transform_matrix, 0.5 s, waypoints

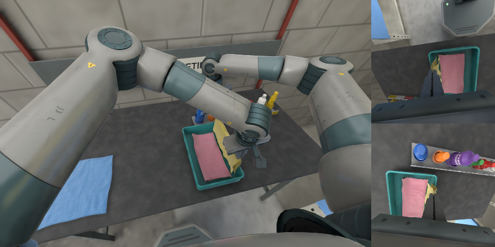R 600 -284 179, -14 -21 -97, 0 -98 22, 2. L 367 -285 178, 15 -21 -97, -1 98 -22, 2. Base. Head -12 48. Camera 133 -19 684, 65 -14 -75, -21 -98 0
right matrix: 0.991 -0.002 -0.135 0.600 -0.031 -0.976 -0.214 -0.284 -0.132 0.217 -0.967 0.179; gripper: 0.002
left matrix: -0.989 -0.007 0.145 0.367 -0.039 0.976 -0.212 -0.285 -0.140 -0.215 -0.966 0.178; gripper: 0.002
base: 0.000 0.000 0.000
head: -0.209 0.837

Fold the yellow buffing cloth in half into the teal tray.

right matrix: 0.992 0.004 -0.129 0.601 -0.029 -0.967 -0.252 -0.264 -0.126 0.254 -0.959 0.136; gripper: 0.000
left matrix: -0.989 -0.006 0.145 0.369 -0.042 0.968 -0.248 -0.265 -0.139 -0.251 -0.958 0.135; gripper: 0.000
base: 0.000 0.000 -0.001
